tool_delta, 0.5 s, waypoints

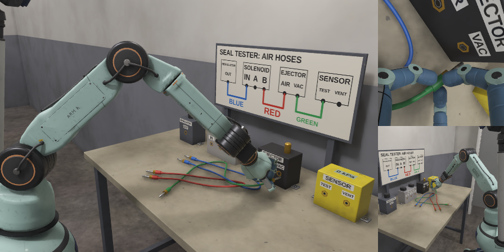R 263 493 898, 57 72 39, 79 -34 -52, 12, tips 0 -14 132, 10 5 131, -14 7 132. Base. Camera 1388, 0 32 95, 100 0 0

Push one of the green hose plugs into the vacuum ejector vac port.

R507494502510506487488t500505497i499500500m506496495 B500500500
